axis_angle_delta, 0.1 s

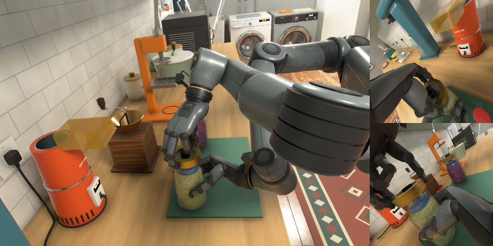R 534 206 80, 84 42 -34, 45 -89 0, 75, tips 16 2 125, 28 95 127, 6 92 125, -17 91 121. L 542 210 170, 1 0 -100, -37 -93 -1, 67, tips 17 -3 124, 27 -85 125, 6 -87 124, -14 -43 57. Camera 348 691 542, 31 -82 -48, -95 -28 -12

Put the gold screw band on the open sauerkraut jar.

right position: 0.0 0.1 0.0; rotation: -0.96 0.25 0.12 0.2; gripper: 6.0; thumb: 0.2 2.7 0.0; index: -0.1 -1.3 0.2; middle: 0.0 -1.1 -0.1; ring: 0.0 0.1 0.0
left position: 0.0 0.0 -0.2; rotation: 0.02 0.05 -1.00 1.0; gripper: 5.2; thumb: 0.2 -3.4 -0.3; index: -0.1 1.7 -0.1; middle: 0.0 1.7 -0.3; ring: 0.0 0.0 0.0
